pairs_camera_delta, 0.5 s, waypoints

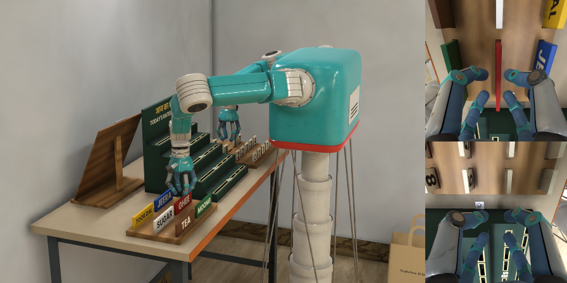R 66 -17 2503, 1 96 29, 40 26 -88, 33, tips 0 -23 123, 23 0 123, 0 24 123, -24 0 123. L -104 167 2041, 1 96 29, -92 12 -37, 33, tips 0 23 123, 23 0 123, 0 -23 123, -23 0 123. Base. Camera 1618, -1 -96 -29

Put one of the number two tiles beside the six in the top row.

R: position x=+39 y=+35 z=+44 rotation rx=+0.0 ry=-0.1 rz=+0.2 grip=+1 thumb thumb_x=+0 thumb_y=+0 thumb_z=+0 index index_x=+0 index_y=+0 index_z=-1 middle middle_x=+0 middle_y=+1 middle_z=+0 ring ring_x=+0 ring_y=+0 ring_z=+0 | L: position x=+0 y=+1 z=+0 rotation rx=+0.1 ry=+0.2 rz=+0.0 grip=+1 thumb thumb_x=+0 thumb_y=+0 thumb_z=+0 index index_x=+1 index_y=+0 index_z=-1 middle middle_x=+0 middle_y=-1 middle_z=-1 ring ring_x=+0 ring_y=+0 ring_z=-1 | base forward=+0 left=+0 turn_left=+0.0
